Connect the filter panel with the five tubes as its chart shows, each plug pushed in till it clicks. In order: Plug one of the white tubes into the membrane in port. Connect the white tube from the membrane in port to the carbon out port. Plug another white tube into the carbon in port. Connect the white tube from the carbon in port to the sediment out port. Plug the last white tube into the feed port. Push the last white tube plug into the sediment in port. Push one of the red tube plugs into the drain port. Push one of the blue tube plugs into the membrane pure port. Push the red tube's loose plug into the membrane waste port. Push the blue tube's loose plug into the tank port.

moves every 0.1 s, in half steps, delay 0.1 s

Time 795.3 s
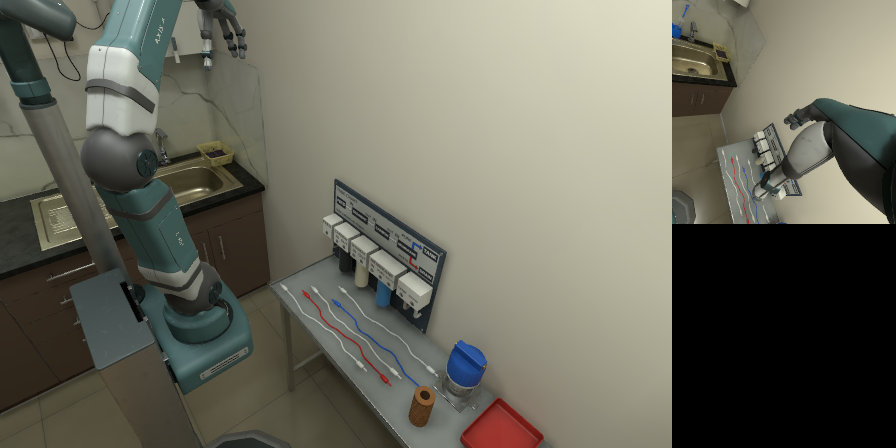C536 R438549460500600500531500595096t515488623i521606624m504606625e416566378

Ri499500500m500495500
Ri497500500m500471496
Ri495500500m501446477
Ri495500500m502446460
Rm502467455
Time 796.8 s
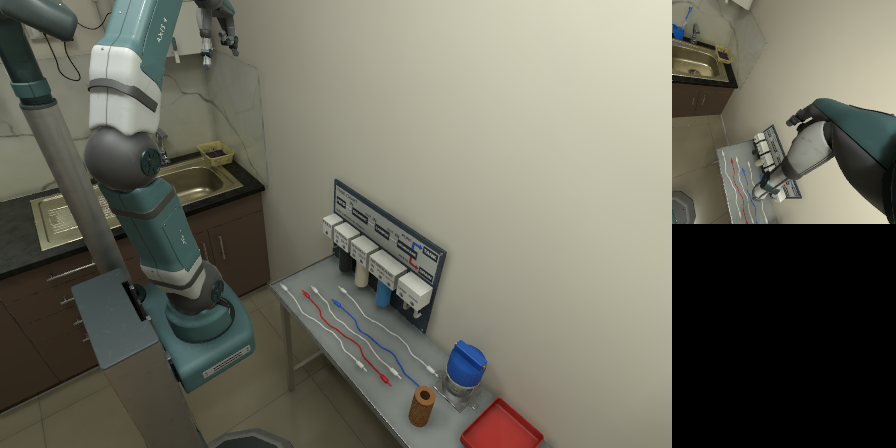C536 R438549464500600500527500596072t515488623i515605624m506544574e423566383

B551503559
B548503555
B538502543
B524501526
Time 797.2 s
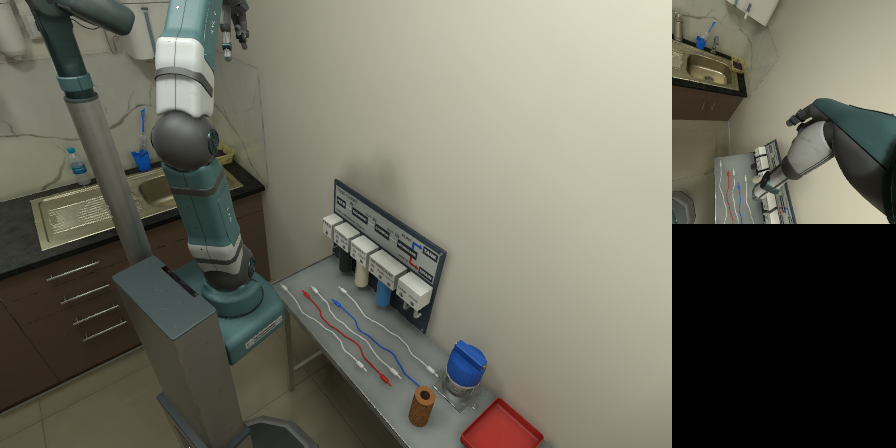C536 R442549484499600500510500600072t515488623i515605624m506544574e438566399

B509500509
hold
hold
hold
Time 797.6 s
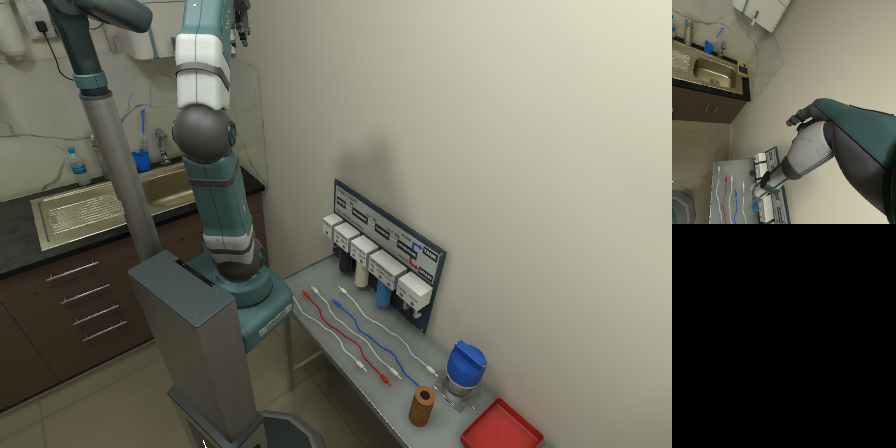C536 R441549487500600500507500600072t515488623i515605624m506544574e440566401

hold
hold
hold
hold
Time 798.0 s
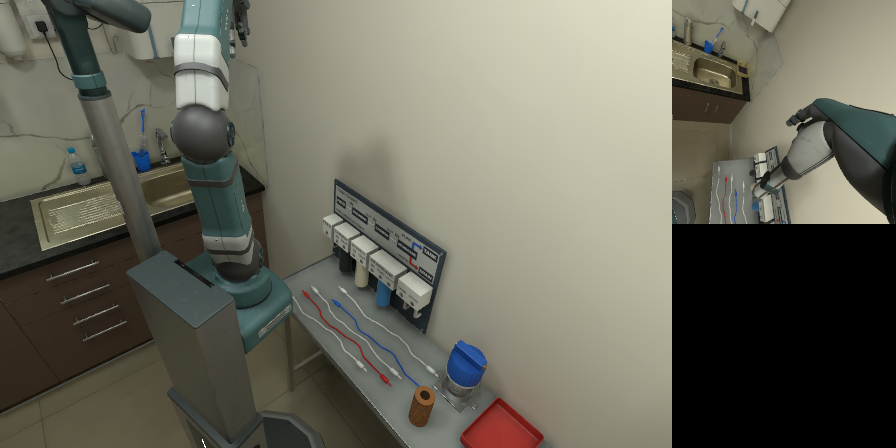C536 R441549487499600500507500600072t515488623i515605624m506544574e440566401

hold
hold
hold
hold
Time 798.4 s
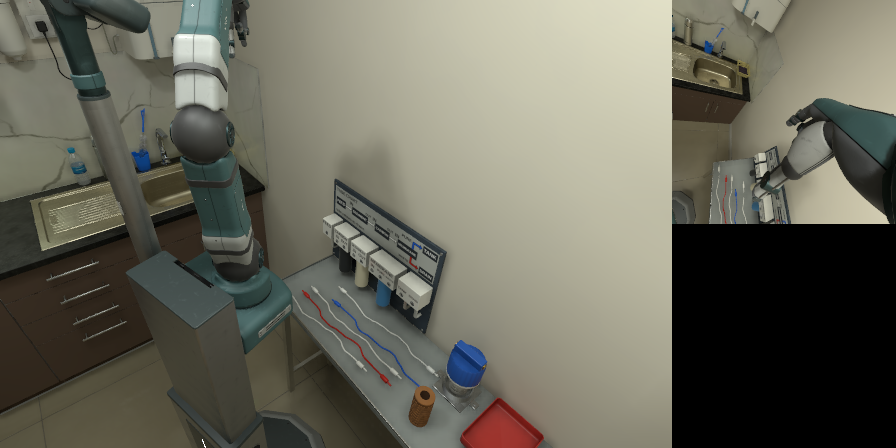C536 R441549487499600500507500600072t515488623i515605624m506544574e440566401

hold
hold
hold
hold
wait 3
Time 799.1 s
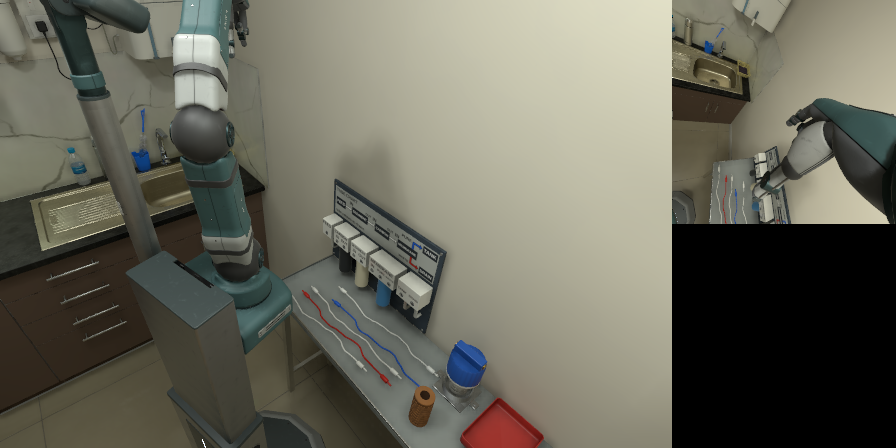C536 R441549487499600500507500600072t515488623i515605624m506544574e440566401

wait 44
R508520517488500499500t500507502i500488502
R518546536474500499500t500512501i500483498
R527570558462500500500t500511501i500484497
R534590567454498501500t500511499i500487488
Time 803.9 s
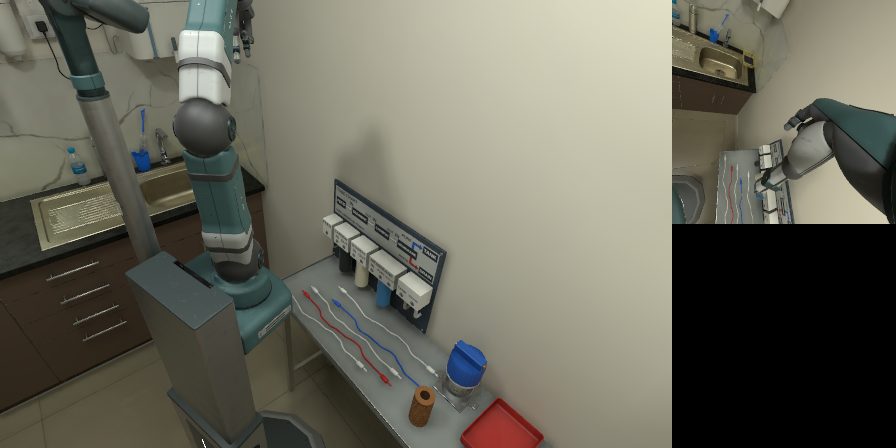C536 R444558493500598483507517598053t515498625i515589623m506544574e440565411

R541602561452496500500t500509494i501488484
R546608554453496503500t500511488i501490487
R551610542459496503500t500512483i501491493
R552612534463494506500t501510487i501491499
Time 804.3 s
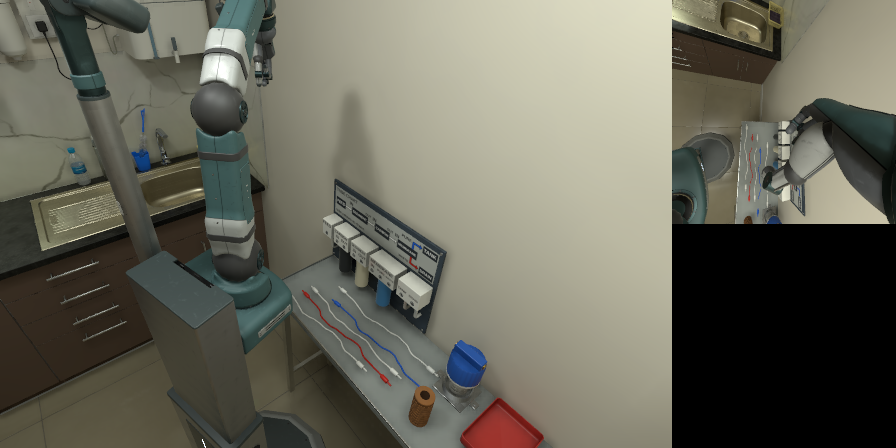C536 R454581504500586449504551586033t516512614i516575608m506544574e443565428

R552614524467492506500t501512492i500495500
R553616514471492507500t501511497i500495500
R554614502477492507500i500499500
R553612494481492508500t500503499i501493498m500500499
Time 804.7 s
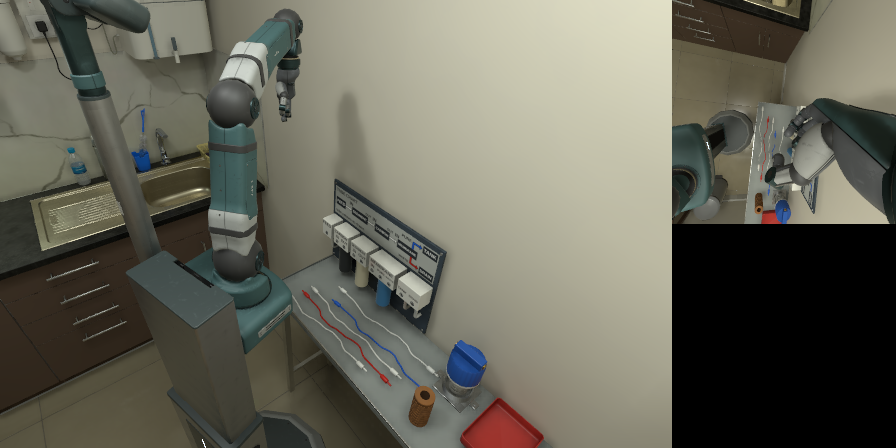C536 R466607507499572431496569572016t517524606i517569608m506544574e447567438

R552610484487494509500t500498500i500497500m501500500
R551610476491494507500t500501500m501500500
R550606468495494507500t501502501m500500501
R551604462499494506500t501504500
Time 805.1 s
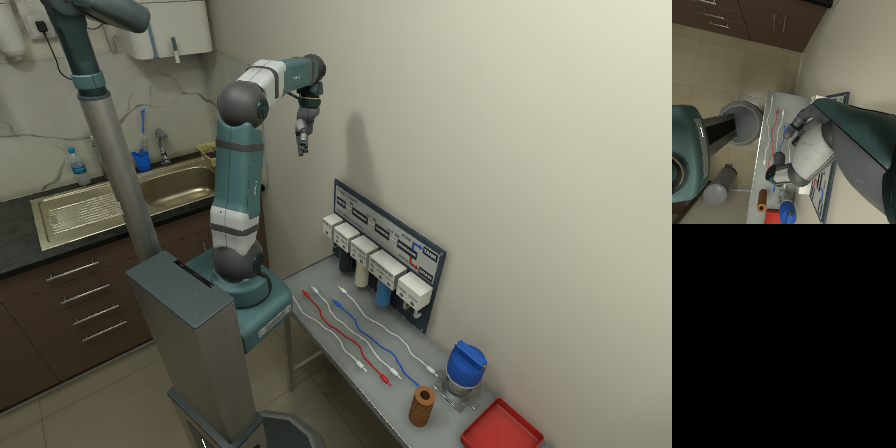C536 R478631501498566425488575565014t517526606i517566608m507543574e451568440

R552602456504496504500t500507498i501493497m499500499
R550598450506498503500t500501500i500501500m499500500
R549596443508500501500i500501500m500501500
R549594441510500499500t500498501m500500501
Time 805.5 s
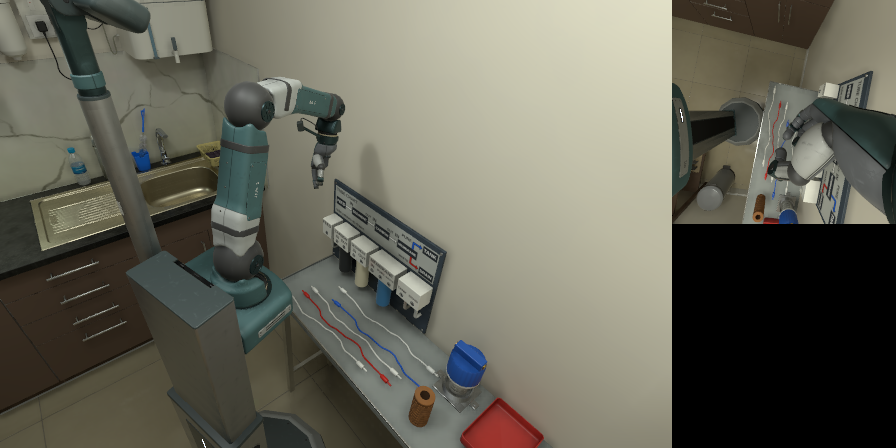C536 R490653490497568427485572567010t517529606i518565607m506544574e454568439

R550590437512500497500
R548588435513502495500
R548588433513504493500
R550590433513506491500
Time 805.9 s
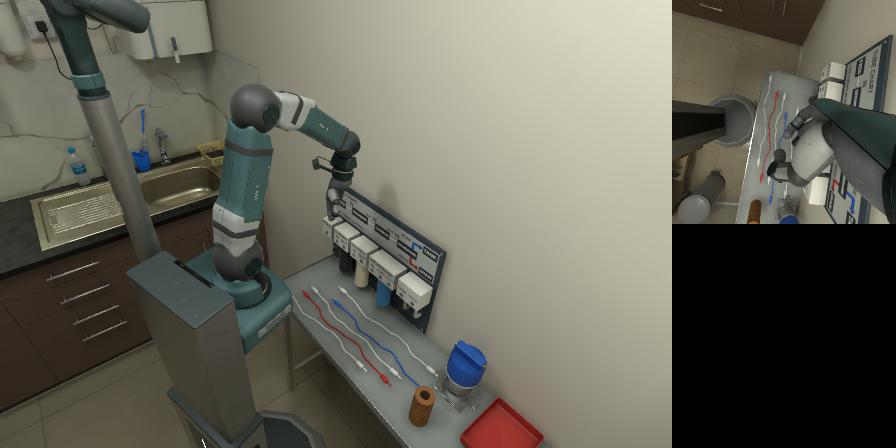C536 R501674476498574433488567574011t517528606i518565607m506543575e458568436

R552590436511506489500
R552588436512508487500
R554588438512508485500
R556588438510508485500
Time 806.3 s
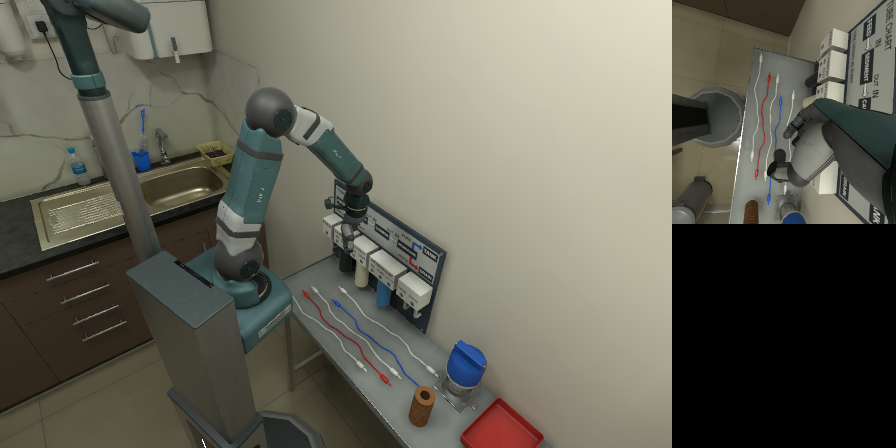C536 R513694461500579439498561579011t517528606i518565607m506543575e467570436

R560590439510510483500
R561590441508512481500
R563590441508512481500
R565588443507512479500
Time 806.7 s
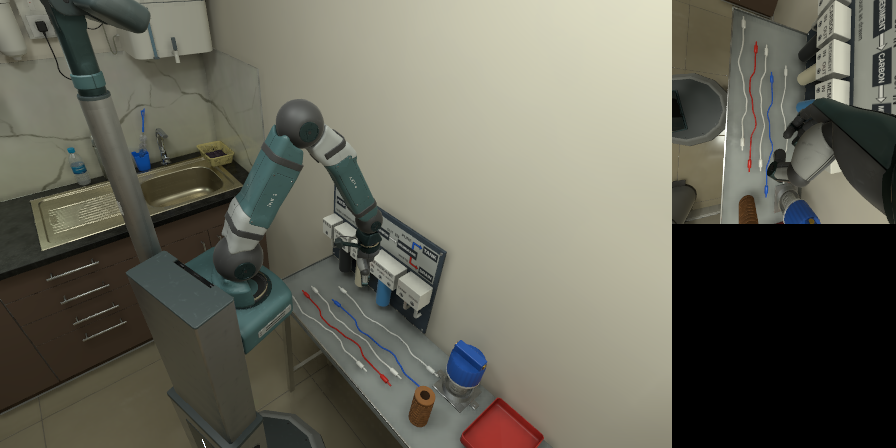C536 R527716447505583444514555583011t517528606i518565607m506543575e483578436

R569588446507514475500
R573590448507516473500
R576590453507518471500
R581588459510520467500
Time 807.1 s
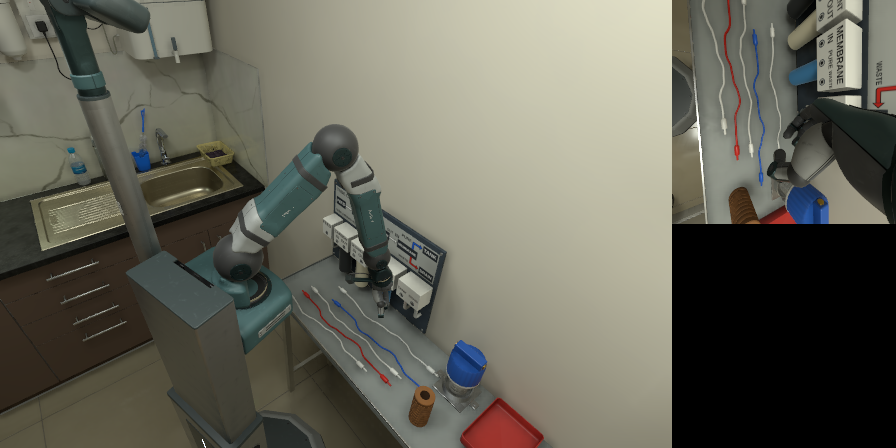C536 R541734437513584447532547582011t517528606i518565607m506543575e502591433

R586584468512524463500
R589582476515526459500
R593582483519528458500
R592582487521528458500
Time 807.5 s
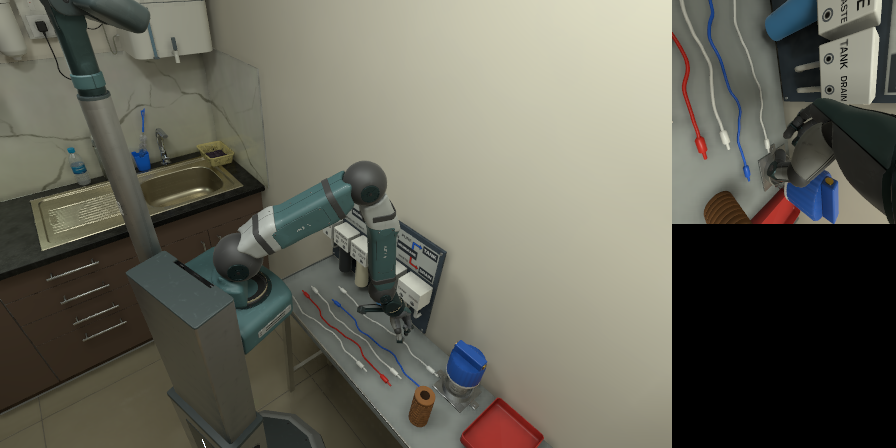C536 R561752431527584453558525577011t517528606i518565607m506543575e517612430

R588584490521524460500
R577580493518520464500
R555568496515514474500
R534550500510508483500
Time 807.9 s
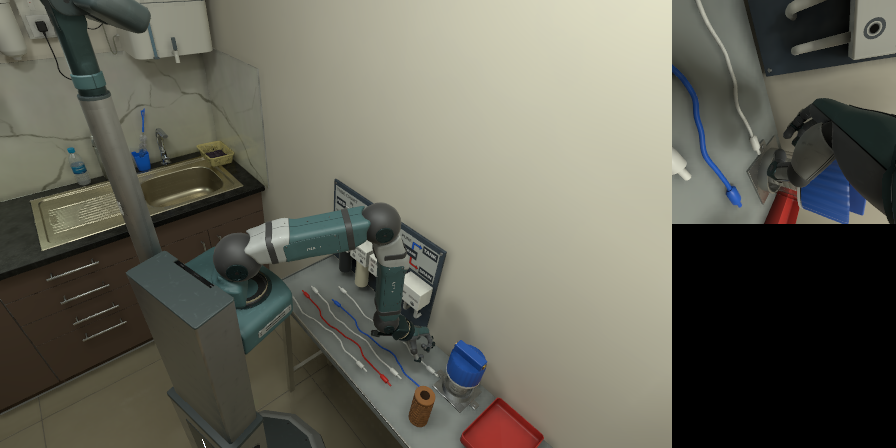C536 R577769429540582458573499569011t517528606i518565607m506543575e525636427

R518528502505504491500
hold
hold
hold
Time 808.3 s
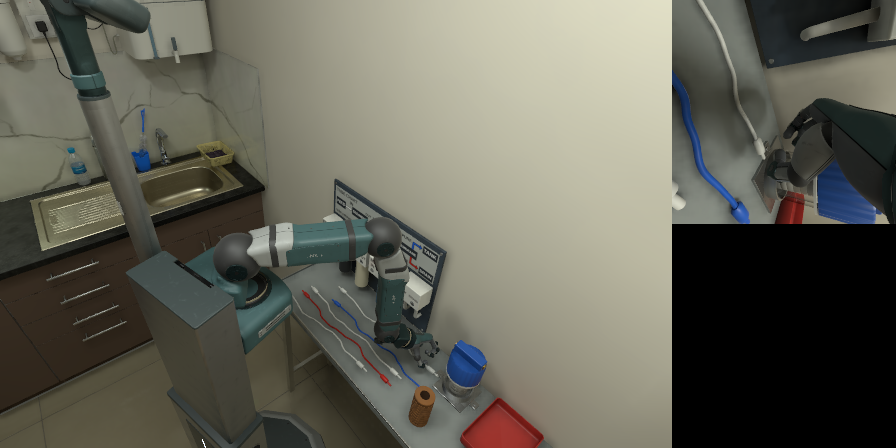C536 R579772429542581460574495567011t517528606i518565607m506543575e526642427

hold
R500500502
R502508500
R504524498
R506536497
R508542497
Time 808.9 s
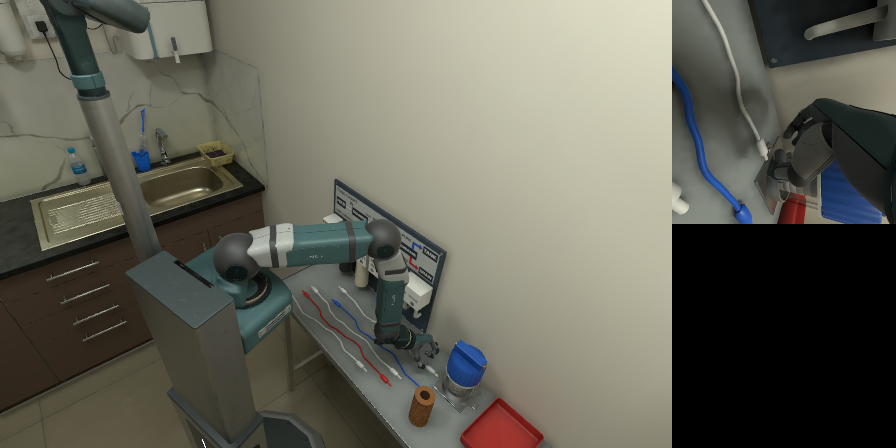C536 R580776429542581459574495567011t517528606i518565607m506543575e526646427

R506544497t500505500i500496500
R502540498
R500528500i500495500
R500512500i500495500
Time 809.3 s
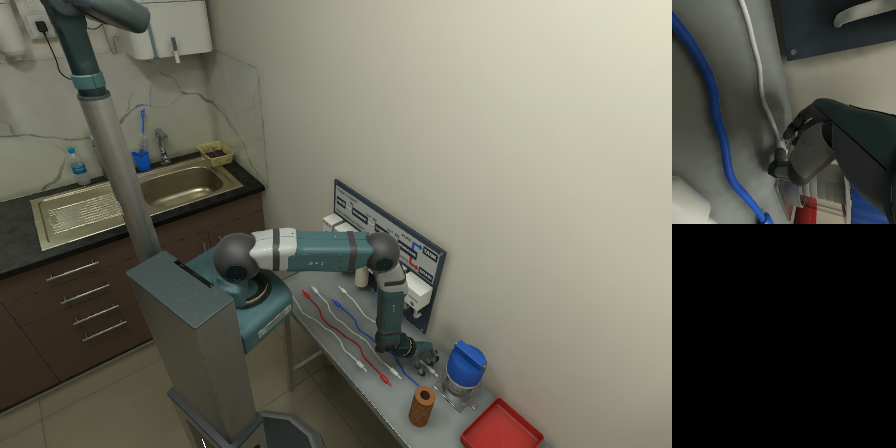C536 R581785428542581459574495567006t517532606i518563608m506543574e526655426

R500504500500500500500
Rt501498500i500500501
Rt502501499i501497499m500500499
Rt502505497i501494497m500500497
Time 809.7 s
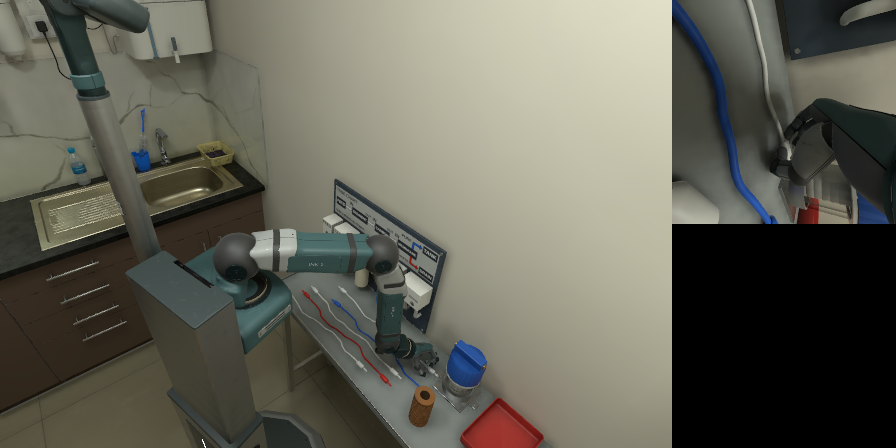C536 R581785428543581459574495567004t516532606i518560608m506543574e526655426

Rt502509496i502491495
R498494500m500500497
R498474500t502509497i502491497m500500497
R490448499496498504500t501508497i501493497m500500497
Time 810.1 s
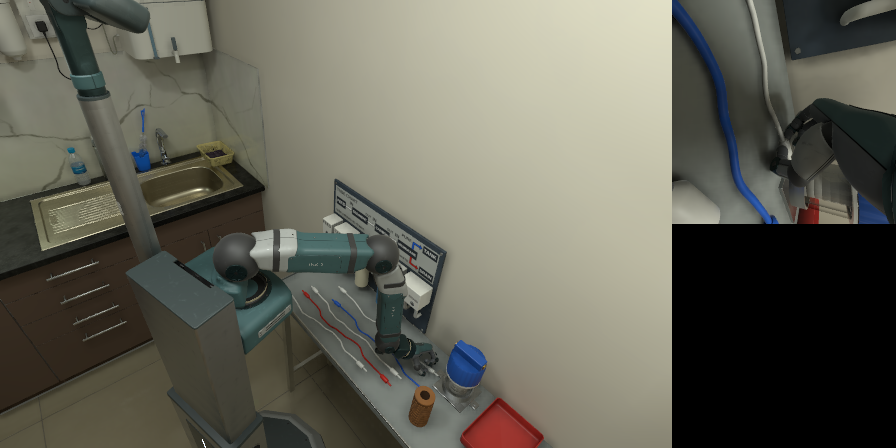C536 R581784428542581459574495567002t518534605i519558606m506543571e526652426

R472426499490492513500t500505498i500496499m500500497
R450420500483484524500t500504498m500500497
R432422498476478533500t500505497i500495498m500500497
R420426499473472539500t501506497i501494497m500500497
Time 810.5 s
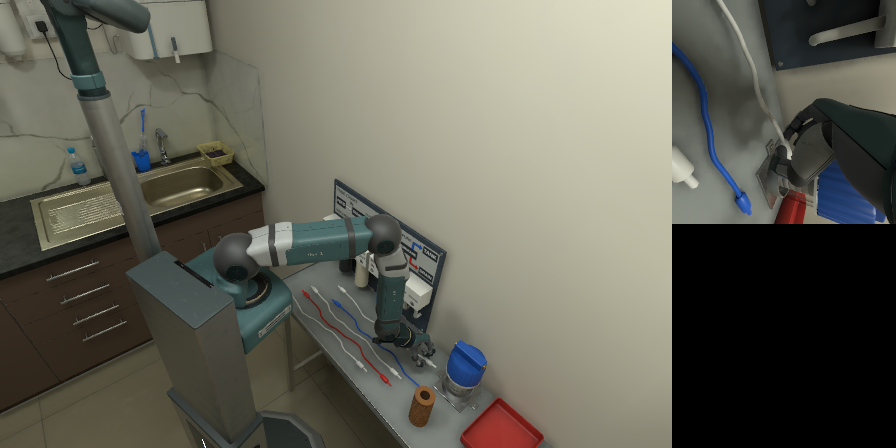C536 R573769428536582455568511573002t518534606i519558607m506543567e524630427

R415428500475468541500t500507496i501493496m500500497
R416428508477466540500t501508496i502492496m500501498
R417428518479464538500t501510495i502491496m500501498
R420428531482458534500
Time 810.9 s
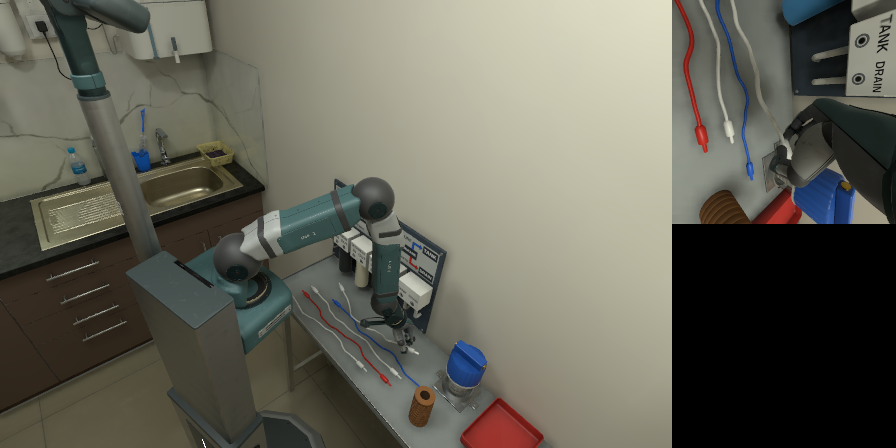C536 R554753429525581447541541582002t518534606i519558607m506544564e514608430

R422428543482456530500t501511495i501490496m500501499
R427428556485454524500
R432430566487452521500
R437434575490452517500
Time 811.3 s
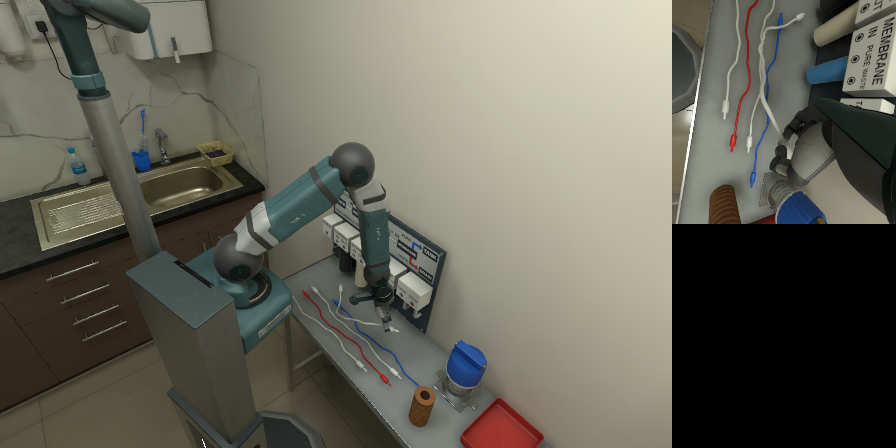C536 R538737439528580446503555583002t518534606i519558608m506545563e501592438

R440440582490450513500
R443450590493448507500
R446464596496446504500
R454482603498448496500
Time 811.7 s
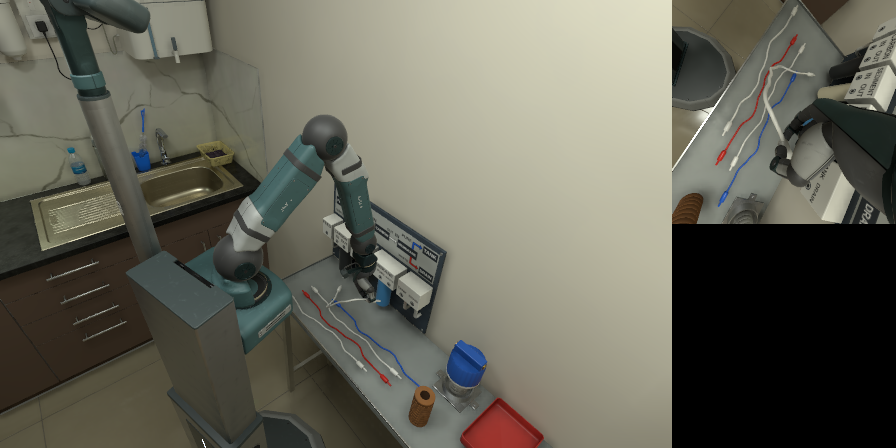C536 R526725457542579455468559574002t518534606i519558608m506545563e487583446

R461506608503450490500
R471526609508456485500
R481544609512462481500
R499556593514472484500
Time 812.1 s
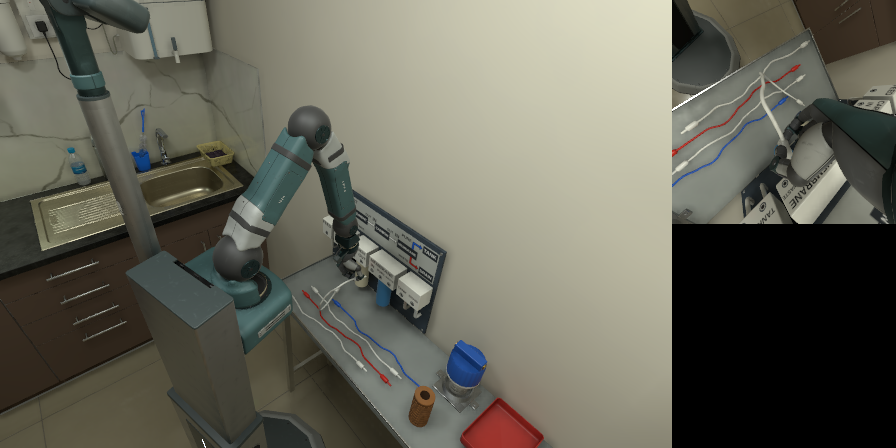C536 R520727480561575475449561561002t518534606i519558608m506545563e483588459

R520564567510486487500
R533556544
R535538528502500496500
R526520515502502498500
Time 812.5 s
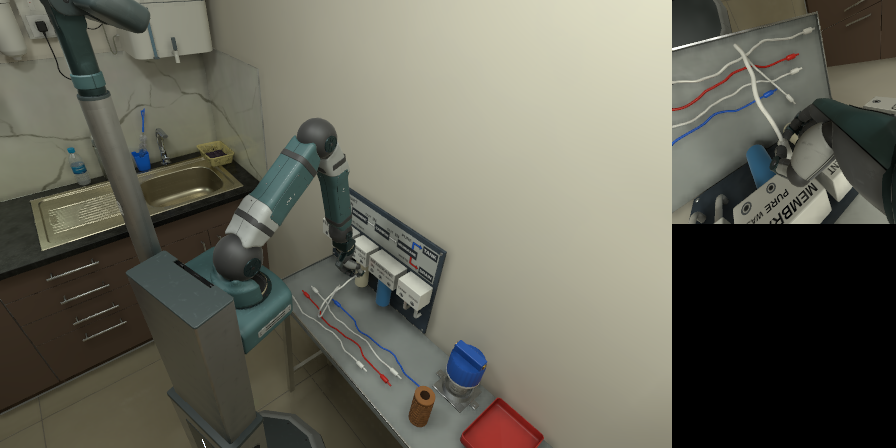C536 R526740493568572485448561560002t518534606i519558608m506545563e489599468

Rt500509495i501492495
Rt500506497i501495497
R500500502t500505498i501496498
R500500502
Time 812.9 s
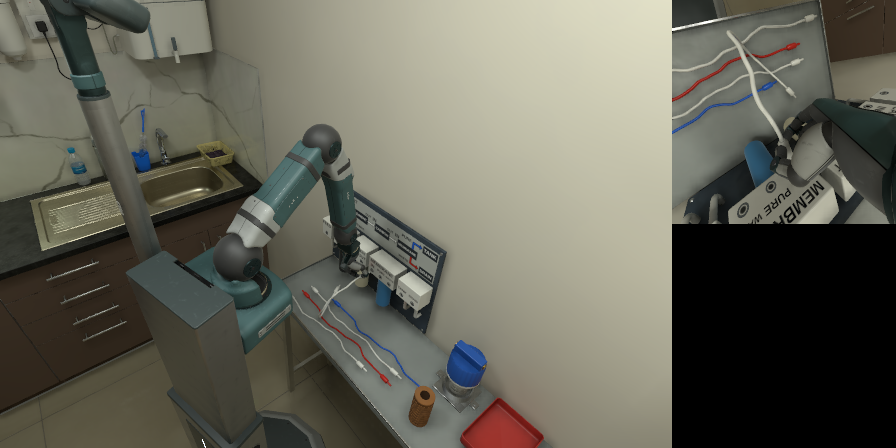C536 R527741494568571485449561560003t517534606i519558608m506545563e490601468

R502498504i500495498
R507496507
R513498510
R515500510
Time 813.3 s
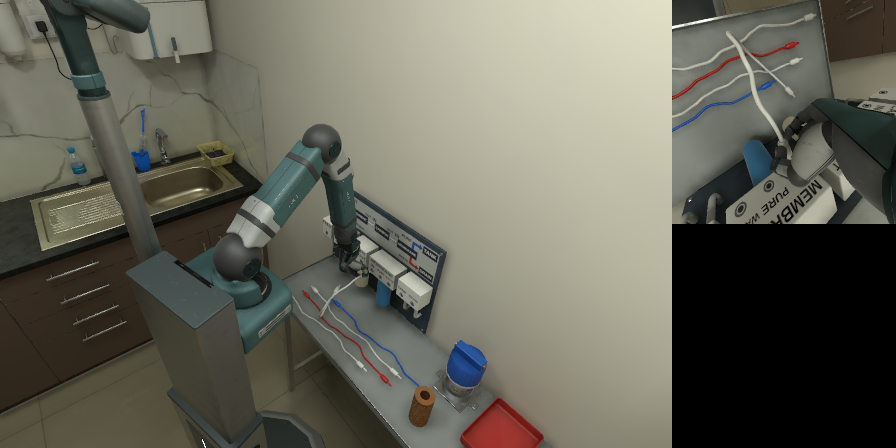C536 R529741495569571485449561561003t517534607i518558608m506545563e490601468

R513500510500502500500
R513500508
R511502505t500506497
R509502505t499507496i501494497
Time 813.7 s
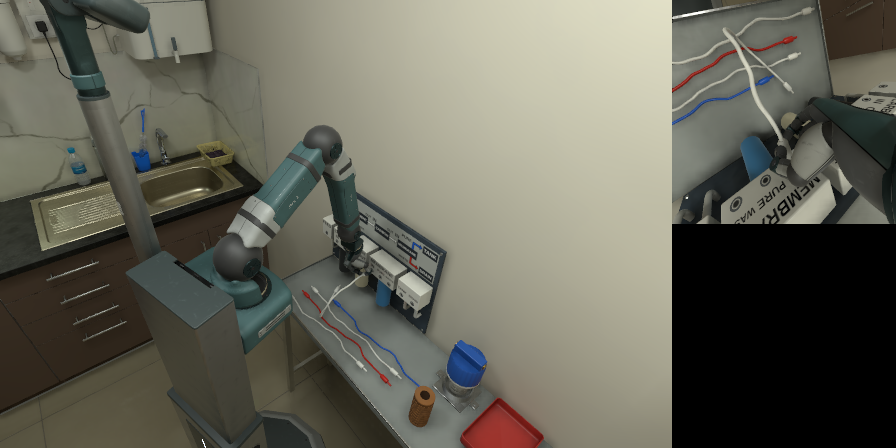C536 R531741497568571485450561561003t518534606i518558608m506545563e491602468

Rt499508496i501493497
R504500502t499509495i501492496
Rt500510495i502491496
hold
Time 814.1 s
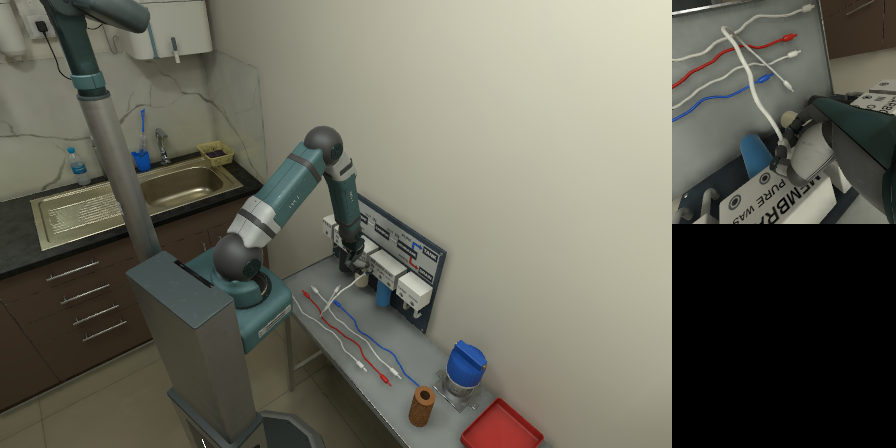C536 R532741497568571485450561561002t518534606i518558607m506545563e491602468

hold
R504500502t500513493i502488493
R507500505t501520488i503482488m500500501
R509500505t502523486i504480486
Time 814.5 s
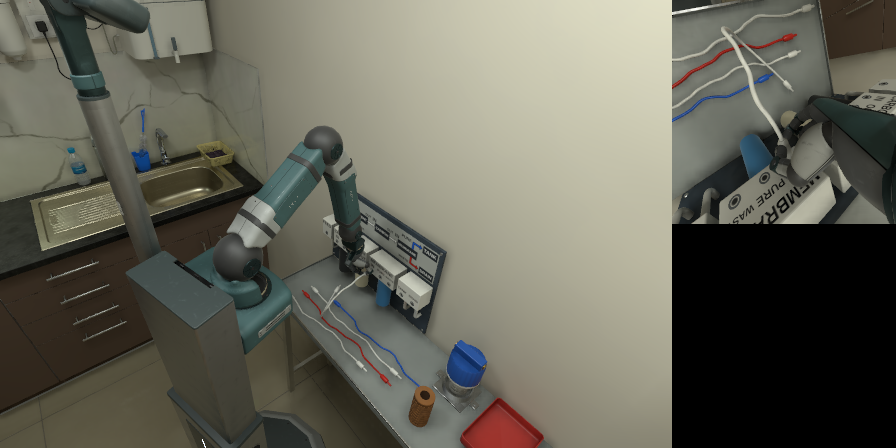C536 R532741497568571485450561561002t518534606i520558607m506545563e491602468

R509500505t502523485i504479486
R513498508i504479486m500500499
R515498508
R515498508502502500500t501522486i505478485
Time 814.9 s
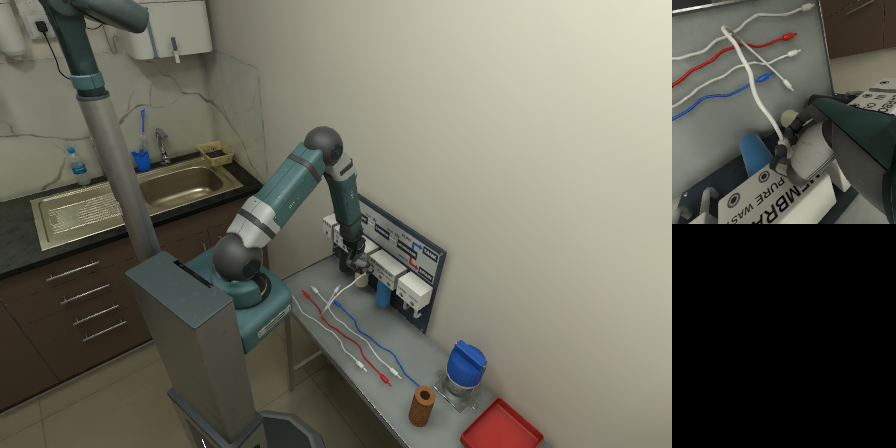C536 R533741498568571484449561561001t519535605i518558608m506545563e491602468

R515496510
R515496510
hold
hold
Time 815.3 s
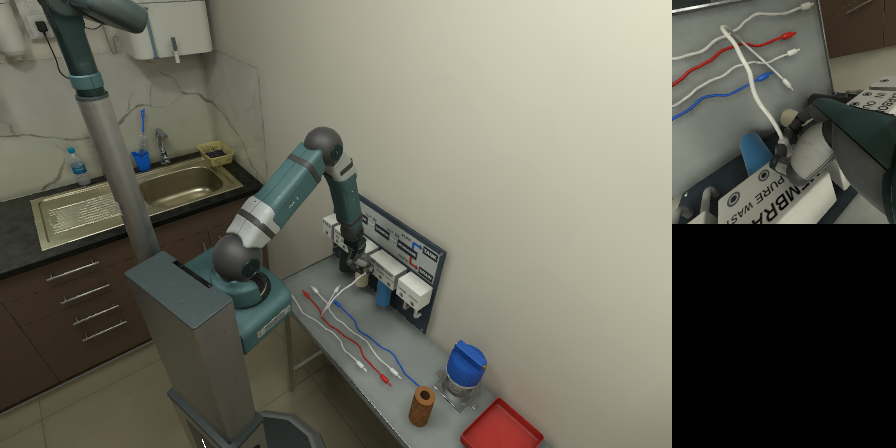C536 R533741498568572484450561561001t519535605i519558608m506545562e491602468

R508498503t500512494i502488493
R502498498t501500500i500499500
R500498498500500500500t500498500i500502500
R498498498t500495500i500504500
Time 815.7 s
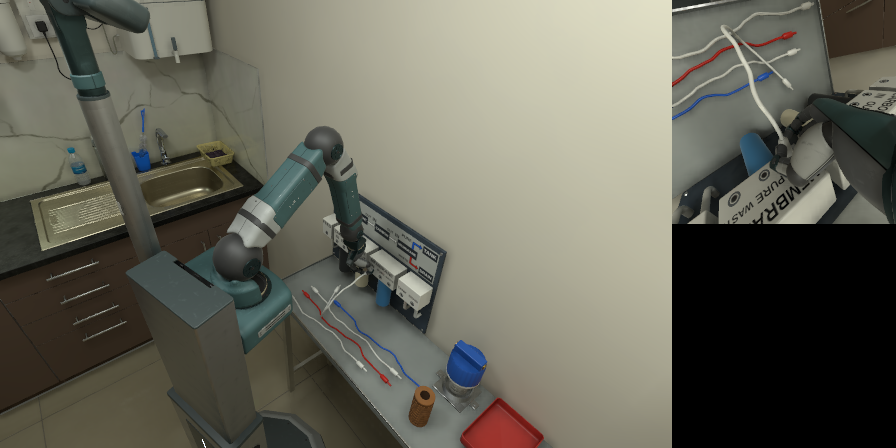C536 R533740497568571484450561561003t519534606i518560609m506545562e491602468

R495500495t500495501
R491502495500500500500t500497500i500502500
R483504492500498500500i500501500
R477504489t499505500i501494499m500499512
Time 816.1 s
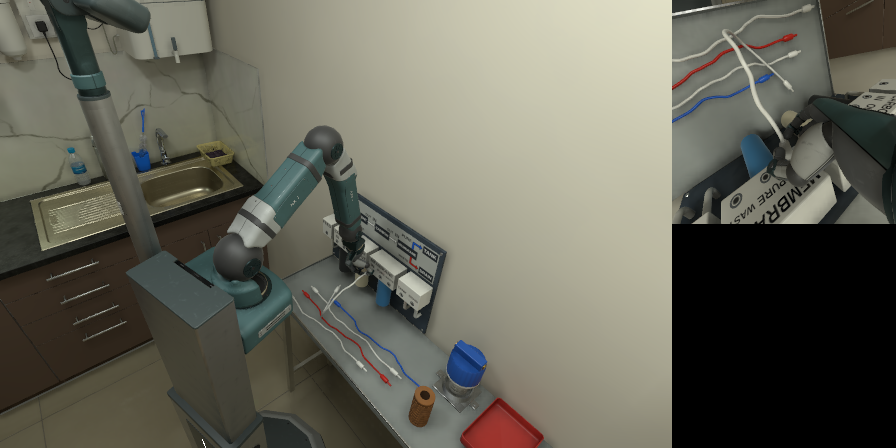C536 R531741496568571485449561561009t519530606i518563608m506545562e491601468

R481502492i500494500
R489500495m500499510
Ri500495500
Rt500502500i501494499
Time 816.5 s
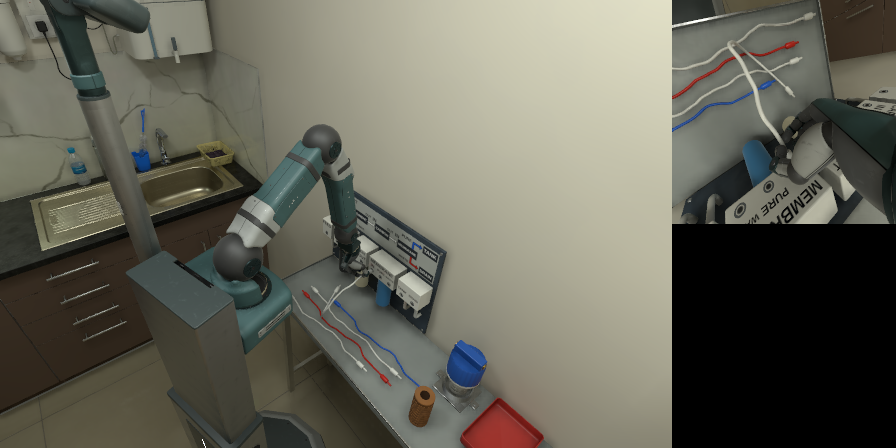C536 R528741495568572485449561561000t518535606i518557608m506543574e490601468

R500500502t500502500
R502500502t500503500i501495499
Rt500504500i501495499
Ri501495498
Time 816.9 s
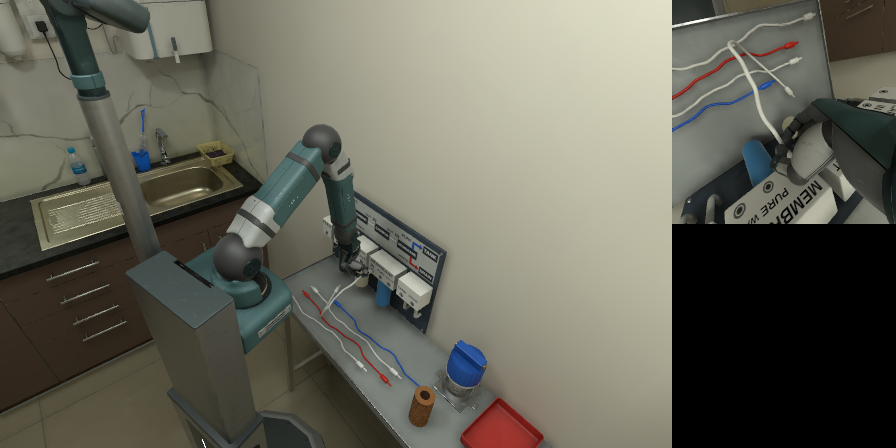C536 R528741495568572485449561561000t518536607i519553609m506543574e490601468

R505500505t500505497i501494496m500500499
R511500507t501515491i503485489m500500497
R515500508t503523483i505478481
R517498510t503525482i505476480m500500497
